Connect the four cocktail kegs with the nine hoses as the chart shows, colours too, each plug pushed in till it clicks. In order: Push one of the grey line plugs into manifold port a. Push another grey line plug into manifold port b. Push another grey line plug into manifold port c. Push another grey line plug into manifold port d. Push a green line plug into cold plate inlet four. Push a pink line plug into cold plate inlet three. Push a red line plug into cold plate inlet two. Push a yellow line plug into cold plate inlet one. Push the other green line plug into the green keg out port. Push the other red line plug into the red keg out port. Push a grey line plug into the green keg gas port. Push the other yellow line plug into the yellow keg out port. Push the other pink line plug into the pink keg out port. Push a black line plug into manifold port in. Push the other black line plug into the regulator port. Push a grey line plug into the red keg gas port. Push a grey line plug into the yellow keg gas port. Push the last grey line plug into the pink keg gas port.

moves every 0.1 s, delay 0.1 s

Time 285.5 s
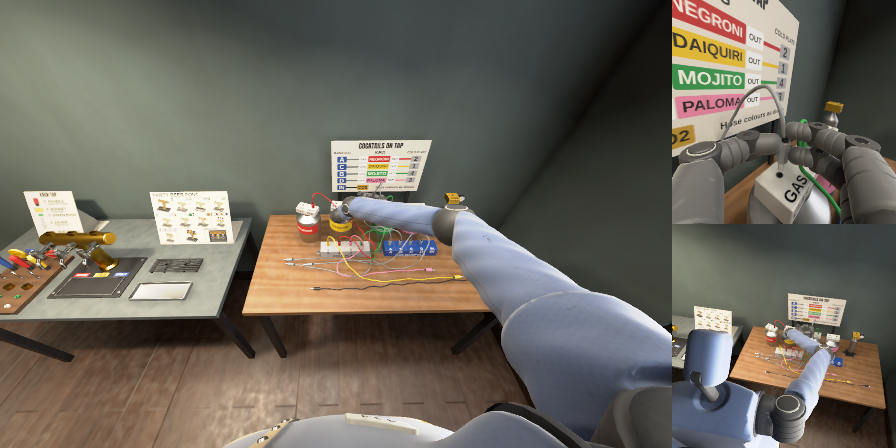C545 R559682480582507557557493418005t500485657i515510661m485515659e587616363

R500505497
R500504498
R499504499
R498506499
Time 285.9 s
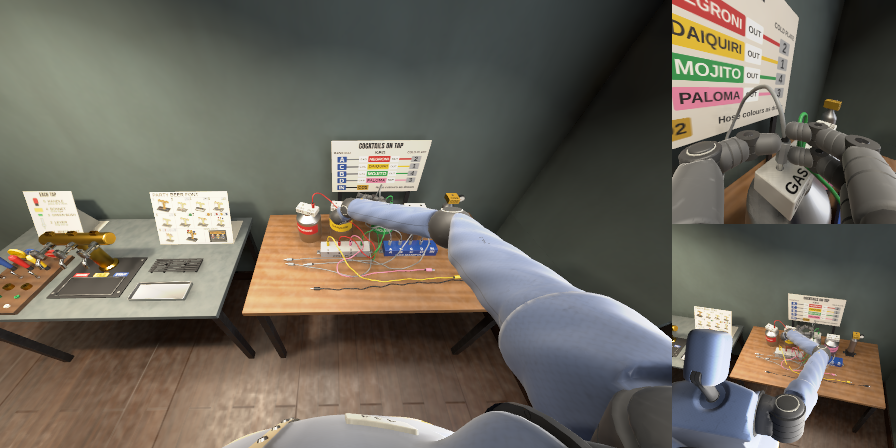C545 R559685479582507556557492418005t500485657i515510661m485515659e585618363

R499508499
R499508499
R499509498
R500511498
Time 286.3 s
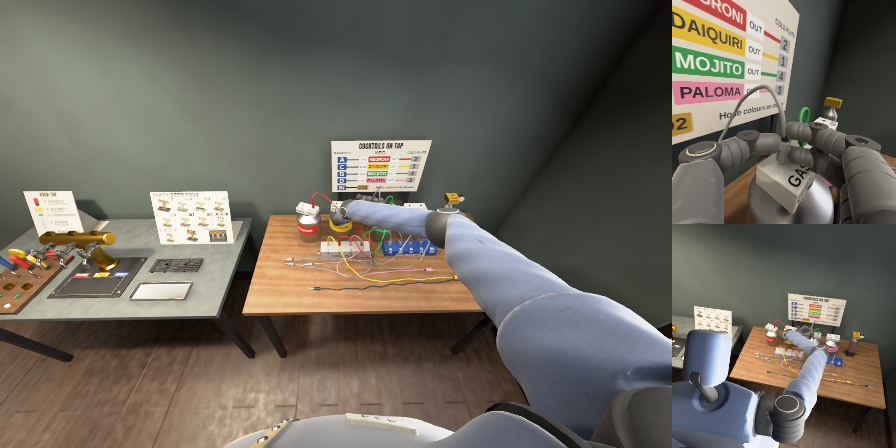C545 R559687480582506556557492418005t500485657i515510661m485515659e583619363

hold
hold
R499502499
R499499498
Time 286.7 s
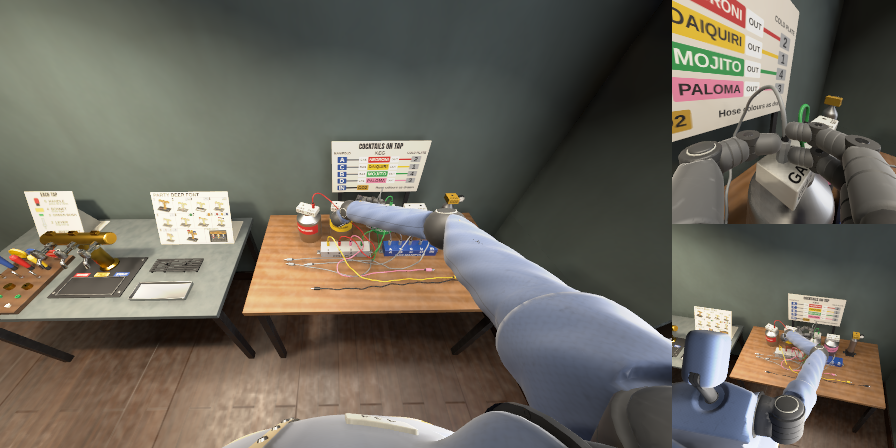C544 R559688481582507556557492418005t500485657i515510661m485515659e582619364

R499498498
hold
hold
hold
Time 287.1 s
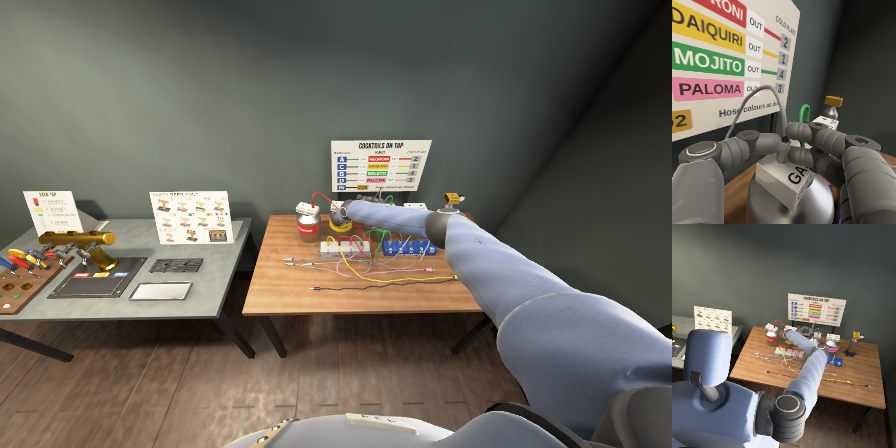C545 R559687480582507556557492418005t500485657i515510661m485515659e583619363

hold
hold
hold
hold
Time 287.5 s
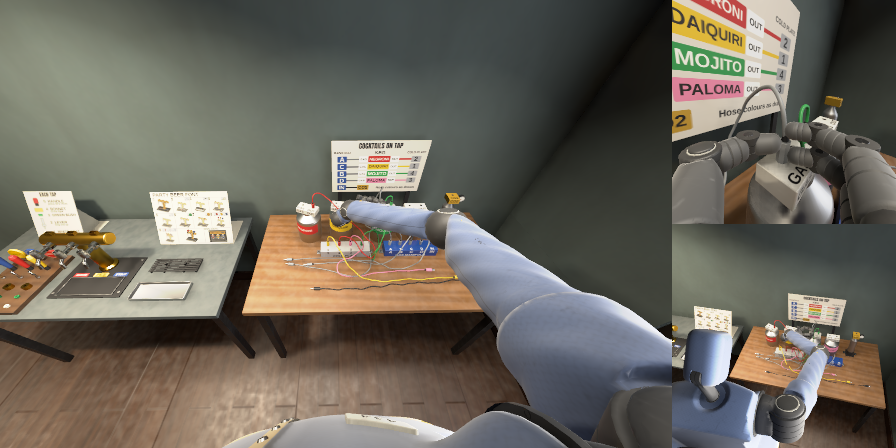C545 R559688479582507556557492418005t500485657i515510661m485515659e583619363

hold
Rt500514493i500486492m500488495
R498499498t500504502i500498501m500499503
Rt500483513i500516507m500513508
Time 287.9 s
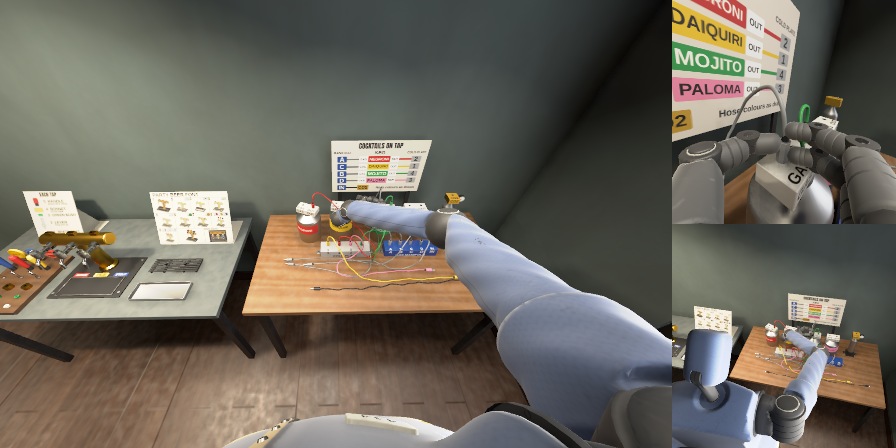C545 R559688479582507556557492418005t500485657i515510661m485515660e583619363

R497498497t500470515i500526510m500528514
R492496494t500468512i500534510m500530512
R483494489t500481505i500524507m500524508
R473491484i500512503m500515503
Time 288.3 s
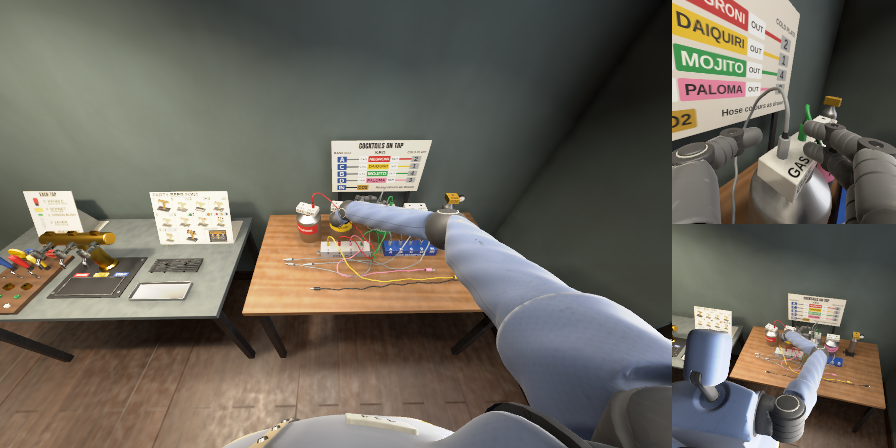C545 R557687478582507557557492418051t500461672i515533671m485537673e583619362

R465489481500500501500m500510501
R460488479498497503500m500501500
R458487477495494505500t500501499i500499500m500495499e506506496
R463486470493492508500m500493499
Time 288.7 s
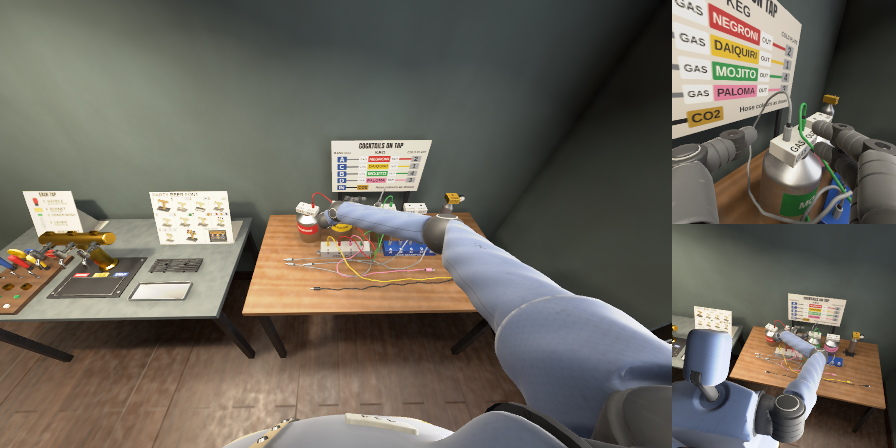C545 R541683470580511559560492420071t500454673i515545674m485550676e582623361

R470486463492490509500
R477487459492489509500
R481488458493490508500
R485490462494492506500
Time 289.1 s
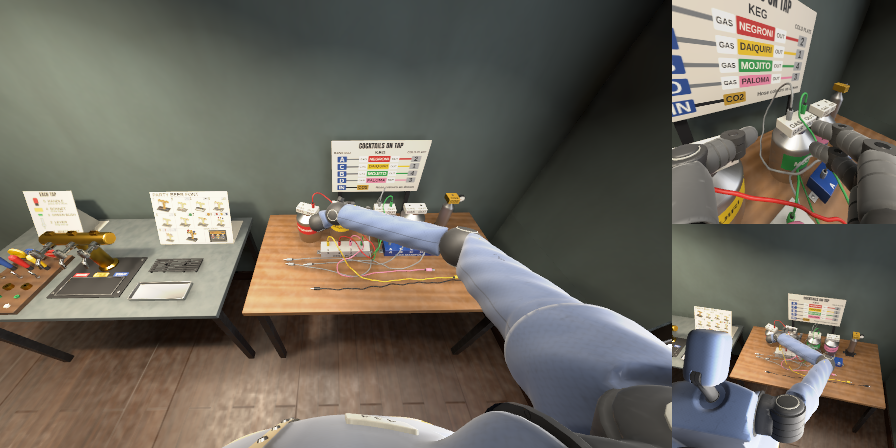C545 R529678456569528567571492430068t500454673i515544674m485545675e594629354

R488492469496495504500
R493495482498498502500
hold
R499499499
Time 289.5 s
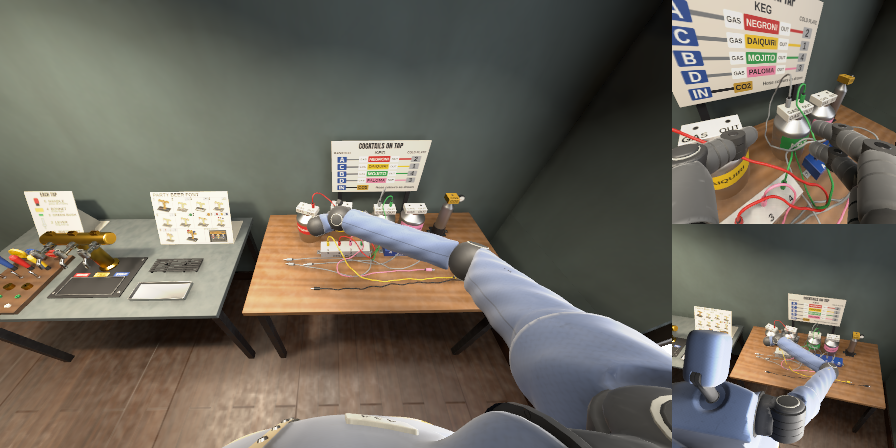C545 R524675444560538570578493437068t500454673i515544674m485545675e600637348

hold
R499498499500500500500
hold
R501498498501500501500t500503496i500496494m500496494
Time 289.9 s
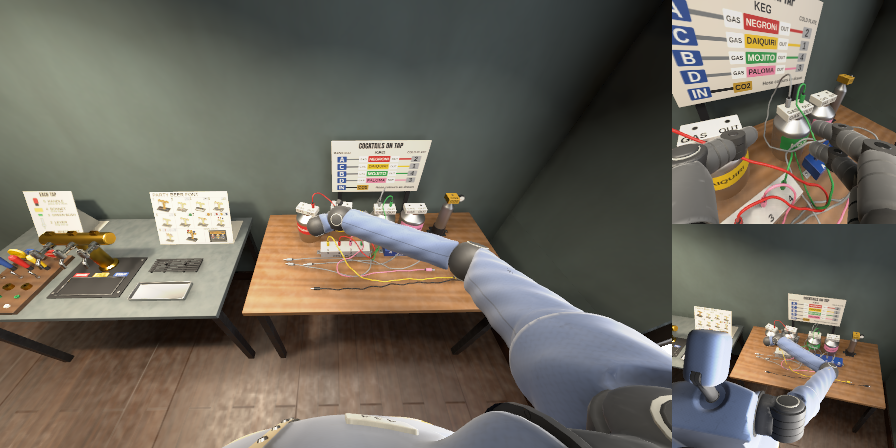C545 R524675444561537570577493437067t500454673i515544674m485545675e600637347

R510498494504499506500t500508490i500488485m500488485
R520497489508498512500t500512486m500488486
R531496485512498519500t500510489i500490491m500490491
R537496483514498524500t500506494i500491498m500491498
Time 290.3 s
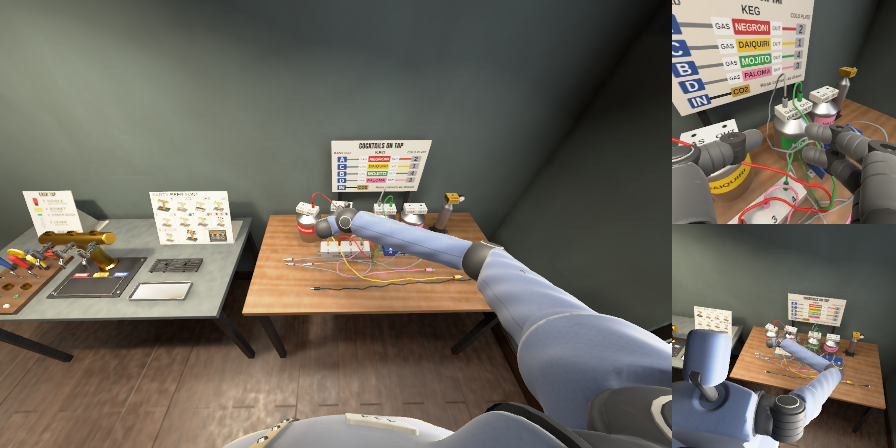C545 R530675441554539575578508439046t500464662i515532661m485532661e609635345

R539497483513499527500i500495500m500495500
R537497484511500528500t500502500i500495500m500495500
R530498486508500526500t500505501
R524499489506500523500t500500499i500497499m500497499
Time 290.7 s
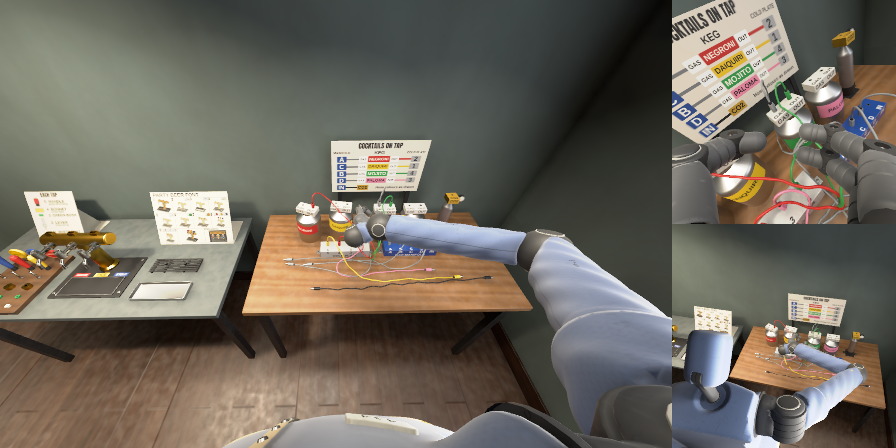C545 R544674435539542582570545444036t500468658i515526660m485526660e636618341

R523500490505501522500t500504498i500494498m500494498
R526500489503502524500t500501499i500499499m500499499
R530501488502503528500t500507498i500496498m500496498e542459475
R532502487502504530500t500500501i500502501m500501501e546475462
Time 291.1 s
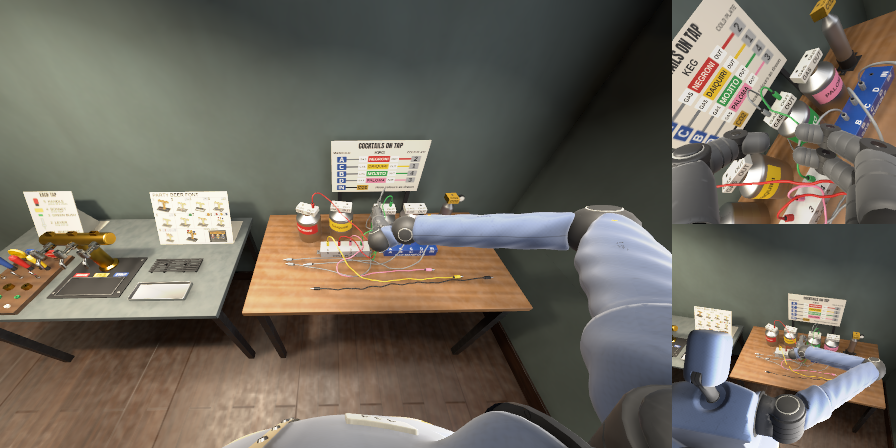C545 R557675430524547585544573448027t500472658i515522659m485522659e652596338

R532503486501505530500t500501501m500502501e544491454
R532504487500507530500i500503502e540500451
R530503489499508530500e535499453
R529504489497510530500
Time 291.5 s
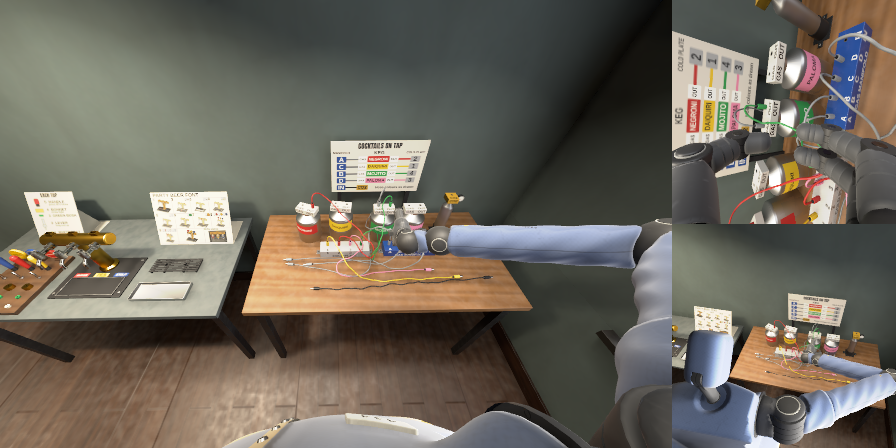C545 R569677426510554584502584446027t500474658i515524660m485523660e669590321

R529505489496512529500
R528505490495513528500
R528505490494514527500
R528506490493516525500
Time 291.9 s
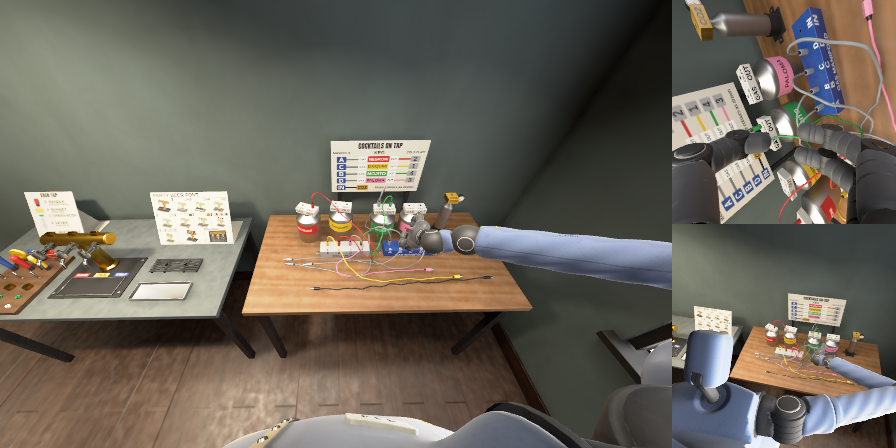C545 R580680422501560580462574445028t500474658i515524660m485524660e680588305

R528507490492518524500
R526506490492519523500e509489485
R525506491492521522500
R525507491491522520500
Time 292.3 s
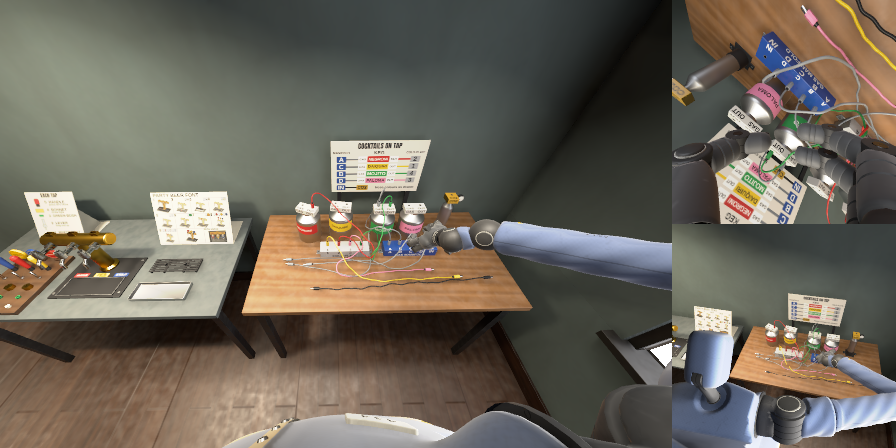C545 R594684418497569572421543456028t500474658i515524660m485524660e685584296

R525509491491522519500
R526509492491524518500
R526509491491525517500
R525510492491526515500
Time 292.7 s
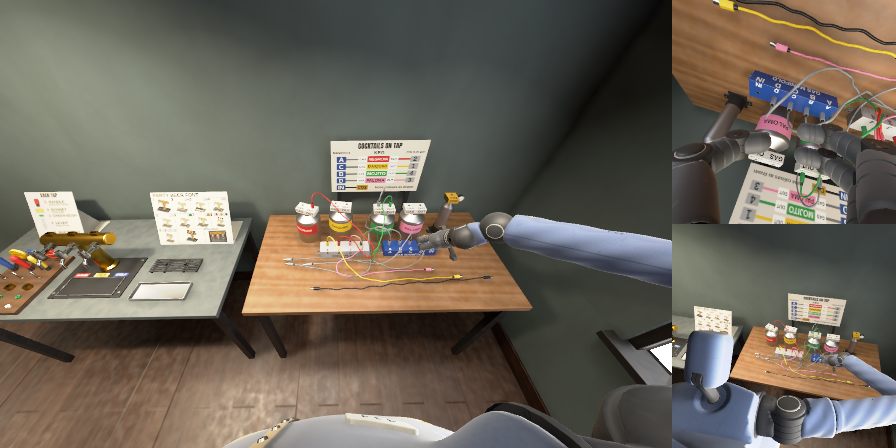C545 R606689414500578563402513484028t500474658i515524660m485524660e687582292

R524512492491526514500
R524512493491527513500
R525513493490528512500e496501509
R525514494490528511500e495502511
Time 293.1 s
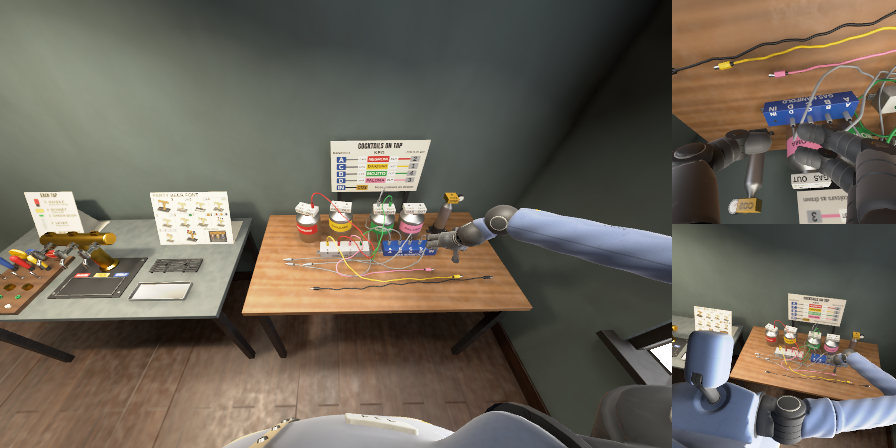C545 R617695411505586551403492523028t500474658i515524660m485524660e687583292

R525516494491528510500e493505512
R524519494490528509500
R524520495490528508500
R525522495490529508500
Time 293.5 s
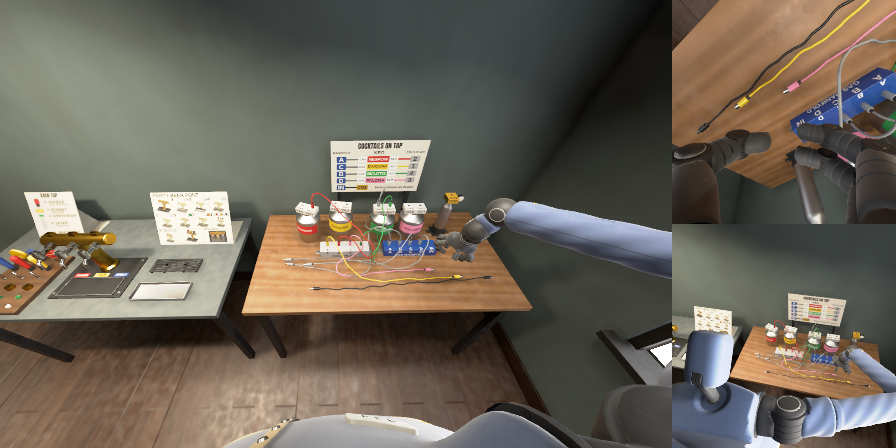C545 R629704408509593535423484562028t500474658i515524660m485524660e685584296

R526524494490529508500
R525526495489528508500
R525530495489528508500
R521534496489527508500
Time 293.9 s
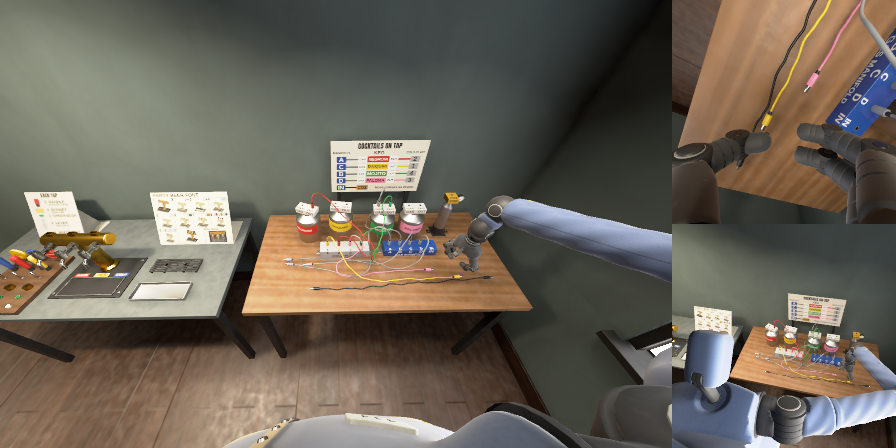C545 R639714406508598518454488588028t500474658i515524660m485524660e681589302

R517535497490524507500e483519520
R510531498493518505500
R503525499496511503500
R500513499499505501500
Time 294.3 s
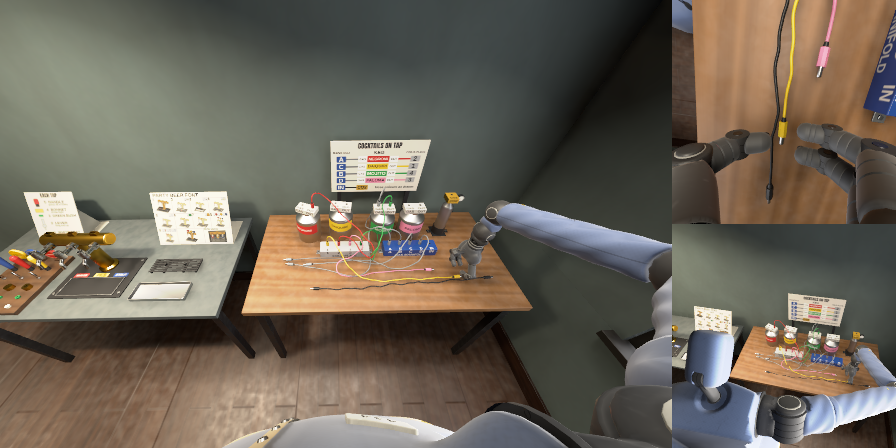C545 R647731404500600500490500600028t500474658i515524660m485524660e675597308

R499503499
hold
hold
hold
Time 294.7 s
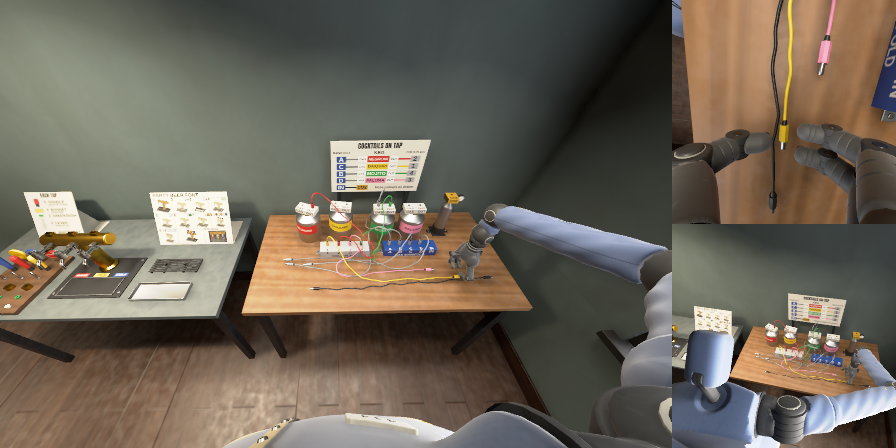C545 R647733404500600500493500600028t500474658i515524660m485524660e674599310

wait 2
R498506501
R498515502
R498520501
R498519501500499499500
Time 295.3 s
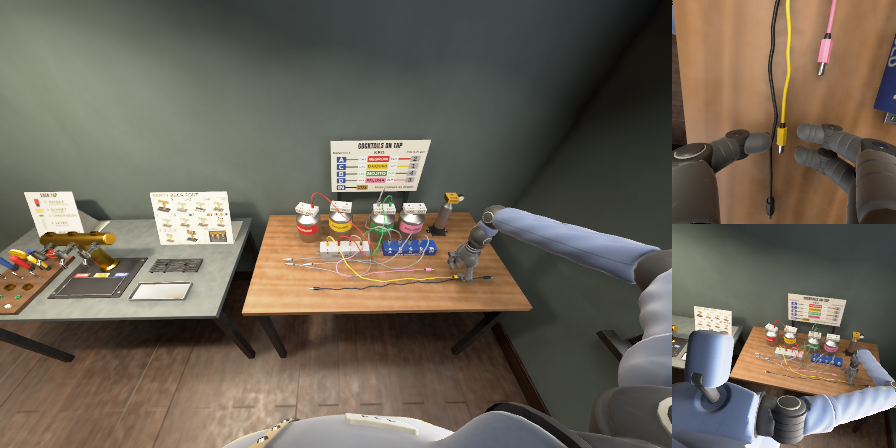C545 R646737405500600500493500600028t500474658i515524660m485524660e672601311

R499515500
R499510500
R498504506
R497500513
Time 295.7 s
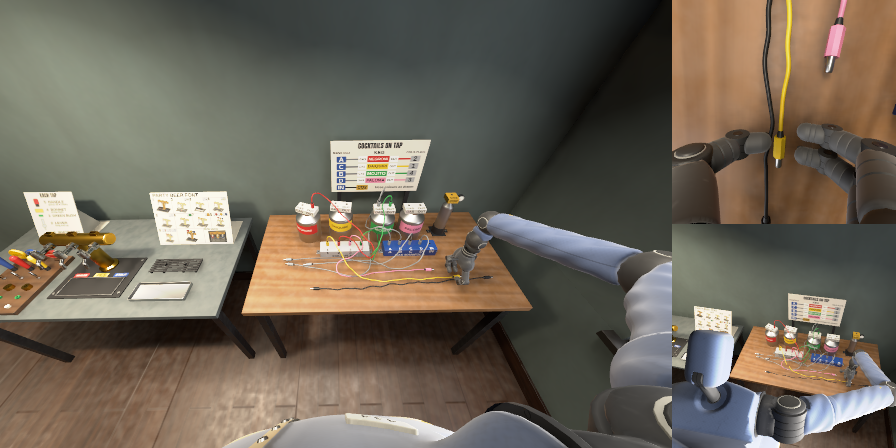C545 R646744406500600500492500600028t500474658i515524660m485524660e669605313

R498498517500500500500
R498497516
R498492508
R499487499e501494502
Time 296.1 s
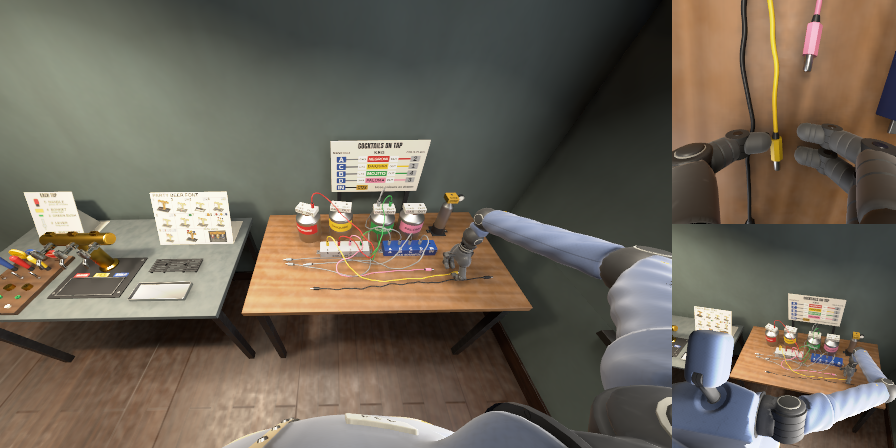C545 R645745413500600499492500600028t500474658i515524660m485524660e665607318

R500484495
R500484495
R500490497
hold
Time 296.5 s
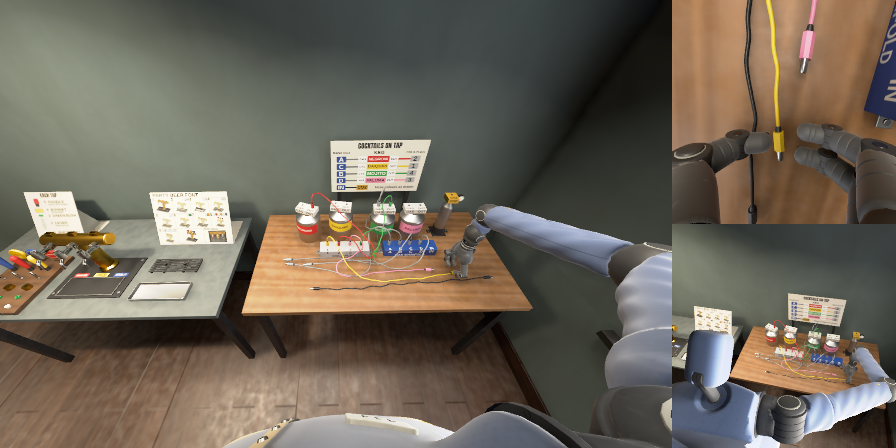C545 R646740412500600500492500600028t500474658i515524660m485524660e667603317

R499499499
hold
hold
R499508495500496500500
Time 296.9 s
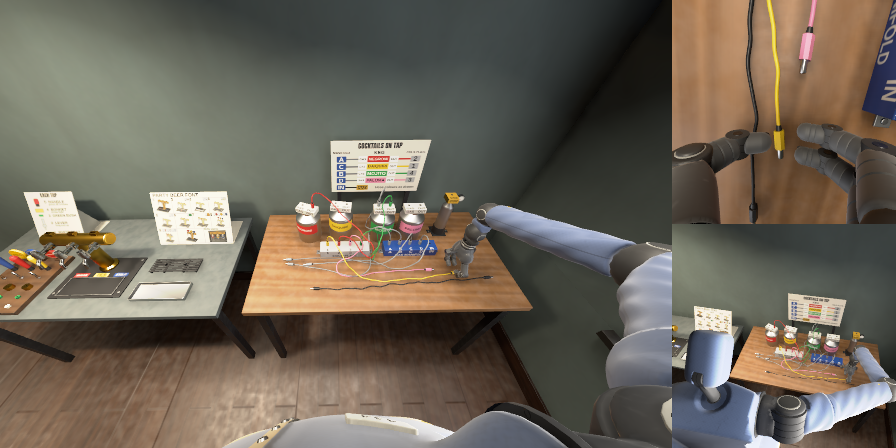C545 R646739412500600500492500600028t500474658i515524660m485524660e667603317

R498518493500492500500
R498519495500492500500
R499513499501494500500
R500506499
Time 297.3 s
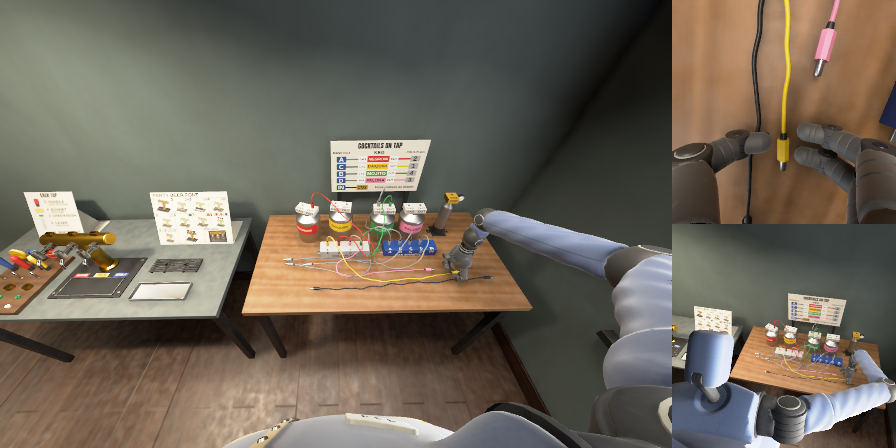C545 R645745410500600499483501599028t500474658i515524660m485524660e666606317

R499501499500499500500
hold
Rt500501501
R500500499501500500500
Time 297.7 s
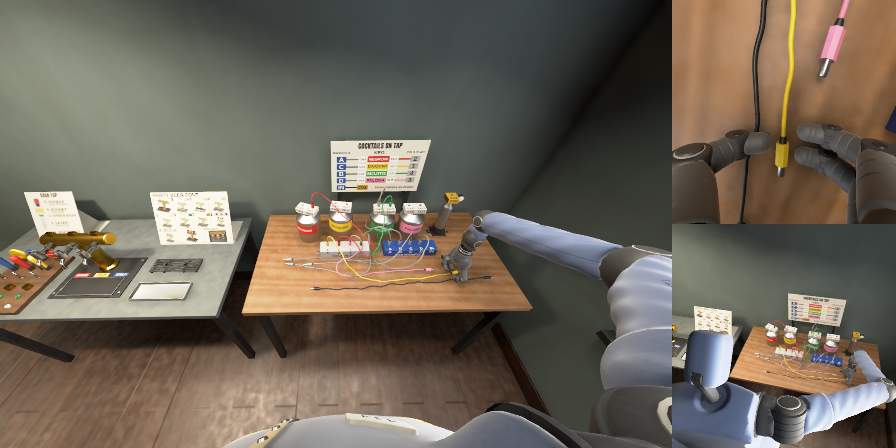C545 R646747411500600499480501598028t500474658i515524660m485524660e665607318

hold
hold
Rt500505500i500495500m500495500
hold
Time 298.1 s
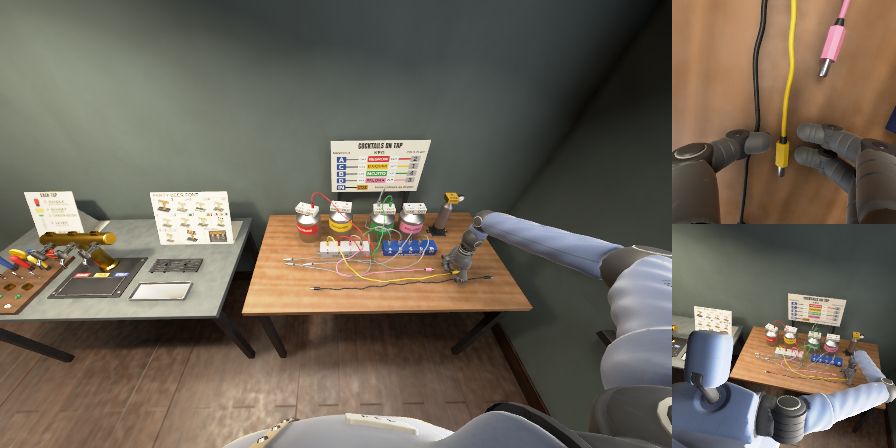C545 R646747411500600499480501598028t500474658i515524660m485524660e665607318

Rt500501500i500495500
Rt500499500i500495500m500495500
Ri500495500m500495500
Ri500495500
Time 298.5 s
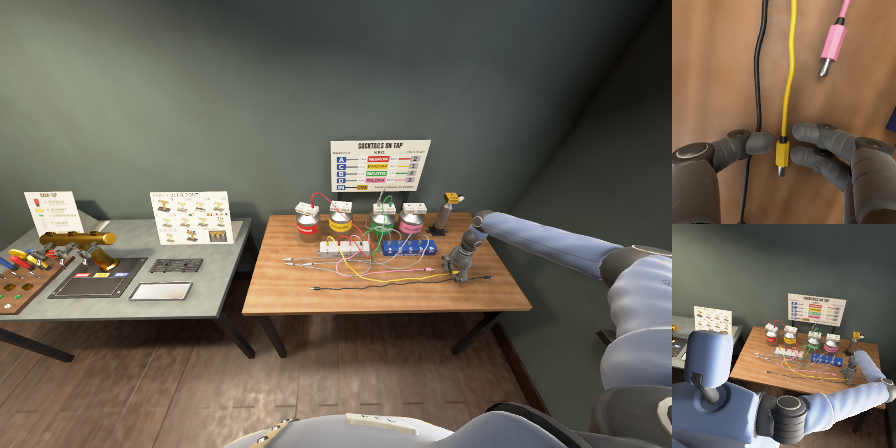C545 R646747411500600499480501598020t500475658i515518660m485518660e665607318

Ri500495500m500495500
Ri500495500m500495500
Ri500495500
Ri500495500m500495500
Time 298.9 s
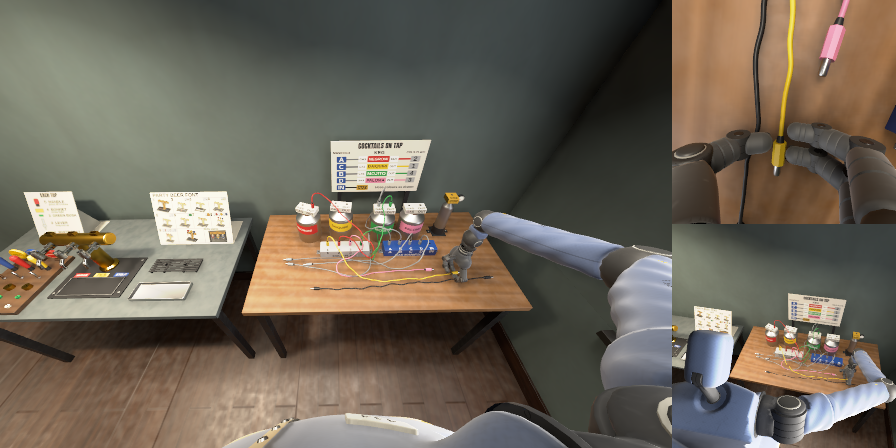C545 R646747411500600499480501598016t500475658i515513660m485513660e665607318

Ri500495500m500495500
Ri500495500m500495500
Ri500495500m500501500
Ri500495500
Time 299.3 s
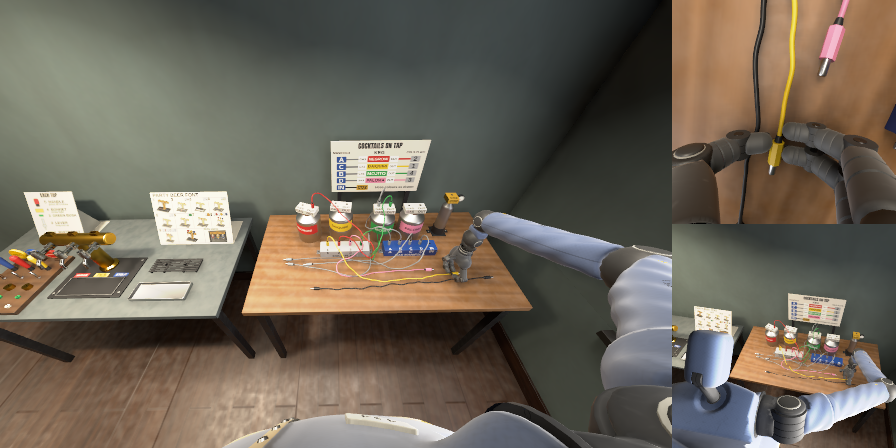C545 R646747411500600500480500598011t500475658i515507660m485508660e665607318

Rt500510498i500496498m500495498
Rt500516494i500492494m500489494
Rt500521491i500489492m500484492
Ri500488492
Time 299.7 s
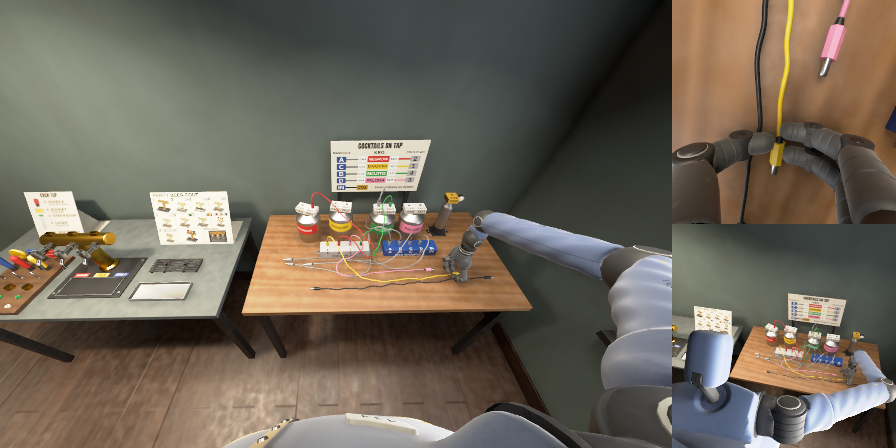C545 R646747411500600500480500598007t500478658i515505660m485509660e665607317

R499497499m500484492
R499491499t500517491
R499484499t500517491i500488493m500483491
R499478499
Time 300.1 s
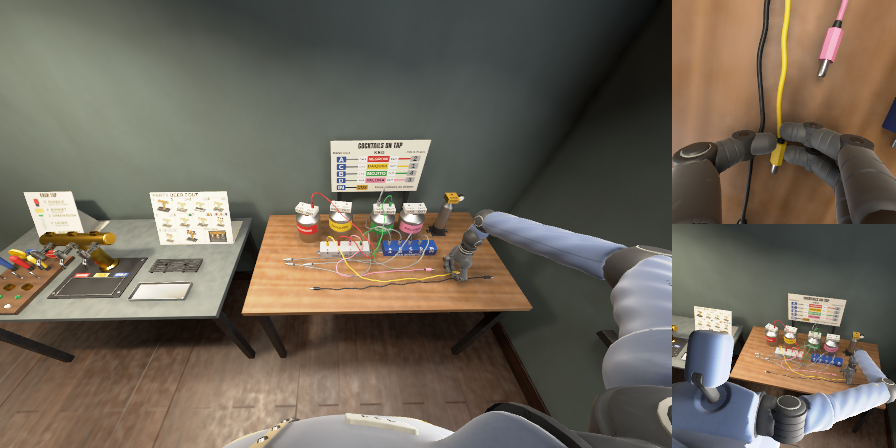C545 R645745410500600500480500598004t500481658i515504660m485510661e666606317

R499480498
hold
hold
hold
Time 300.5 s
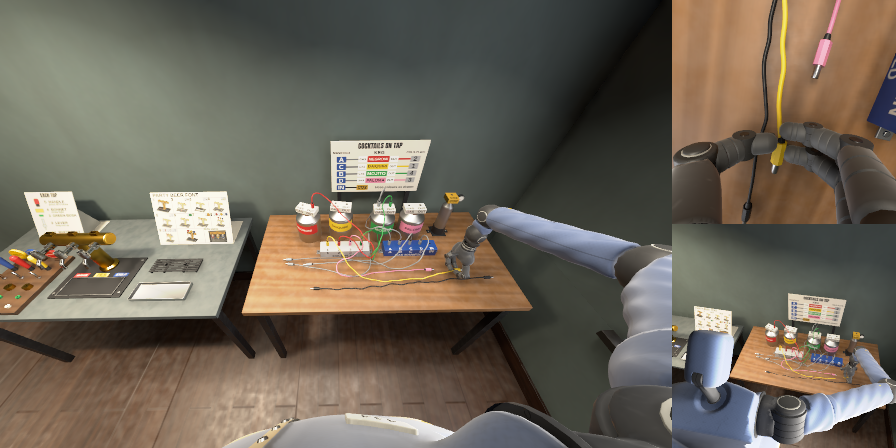C545 R645739410500600500480500598004t500481658i515504660m485510662e669603315

hold
hold
hold
hold
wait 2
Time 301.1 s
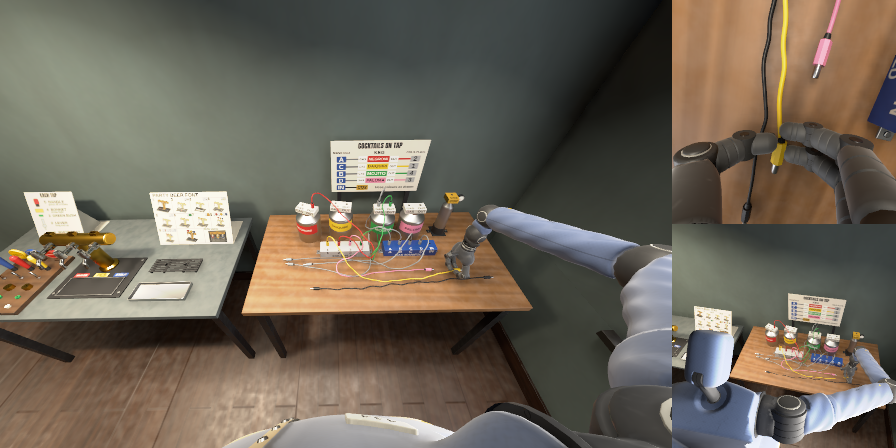C545 R645740410500600500480500598003t500481658i515504660m485510662e668603315

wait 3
R498483499502502500500
R496467499505505501500e514486488
R487458499508508502500e519481481
R476457499510510503500
